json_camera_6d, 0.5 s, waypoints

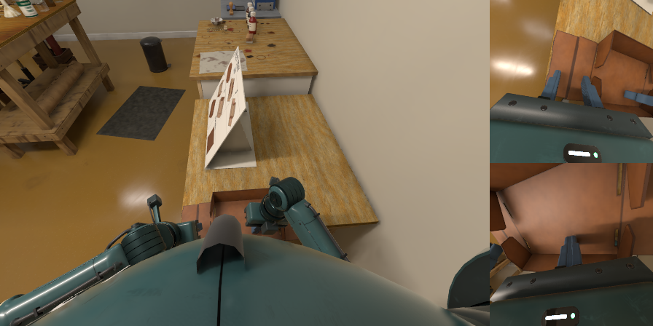R 31 193 603, -28 61 74, 96 11 27, 0. L -153 184 582, 15 16 98, 97 -20 -11, 40. Base. Head -5 50. Camera 605, 0 -64 -77
{"right": {"position": [0.031, 0.193, 0.603], "rotation": [-0.084, -0.788, 0.609, 0.956, 0.110, 0.274], "gripper": 0.000}, "left": {"position": [-0.153, 0.184, 0.582], "rotation": [-0.180, -0.966, 0.185, 0.973, -0.203, -0.114], "gripper": 0.040}, "base": [0.000, 0.000, 0.000], "head": [-0.082, 0.879]}

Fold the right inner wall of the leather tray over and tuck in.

{"right": {"position": [0.065, 0.152, 0.654], "rotation": [-0.052, -0.819, 0.572, 0.901, 0.209, 0.380], "gripper": 0.000}, "left": {"position": [-0.161, 0.205, 0.572], "rotation": [-0.202, -0.960, 0.193, 0.961, -0.233, -0.152], "gripper": 0.040}, "base": [0.000, 0.000, 0.000], "head": [-0.081, 0.879]}
